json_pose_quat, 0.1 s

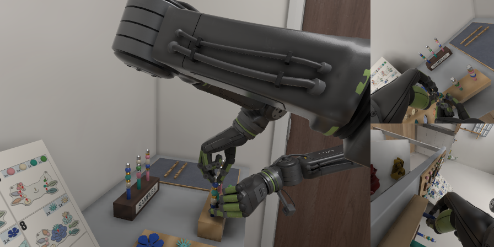R 428 279 70, 46 81 -37, -87 50 1, 0, tips 15 36 124, 16 57 125, 7 45 63, -10 43 56, -22 42 51. L 429 278 156, -2 1 -100, -53 -85 0, 3, tips 15 -38 124, 23 -56 125, 6 -57 125, -10 -40 61, -21 -40 55. Base. Camera -65 479 404, 95 -22 -21, -22 -97 3
{"right": {"position": [0.428, 0.279, 0.070], "rotation": [0.483, -0.413, 0.718, 0.283], "gripper": 0.000, "thumb": [0.015, 0.036, 0.124], "index": [0.016, 0.057, 0.125], "middle": [0.007, 0.045, 0.063], "ring": [-0.010, 0.043, 0.056], "little": [-0.022, 0.042, 0.051]}, "left": {"position": [0.429, 0.278, 0.156], "rotation": [0.002, -0.961, 0.276, 0.008], "gripper": 0.003, "thumb": [0.015, -0.038, 0.124], "index": [0.023, -0.056, 0.125], "middle": [0.006, -0.057, 0.125], "ring": [-0.010, -0.040, 0.061], "little": [-0.021, -0.040, 0.055]}, "base": [0.000, 0.000, 0.000]}

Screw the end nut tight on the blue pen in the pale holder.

{"right": {"position": [0.427, 0.278, 0.070], "thumb": [0.016, 0.051, 0.119], "index": [0.019, 0.043, 0.121], "middle": [0.007, 0.044, 0.064], "ring": [-0.011, 0.042, 0.056], "little": [-0.021, 0.041, 0.052]}, "left": {"position": [0.430, 0.279, 0.156], "rotation": [0.001, -0.870, 0.493, 0.006], "gripper": 0.000, "thumb": [0.016, -0.049, 0.121], "index": [0.023, -0.051, 0.124], "middle": [0.006, -0.052, 0.123], "ring": [-0.010, -0.040, 0.059], "little": [-0.021, -0.040, 0.053]}}
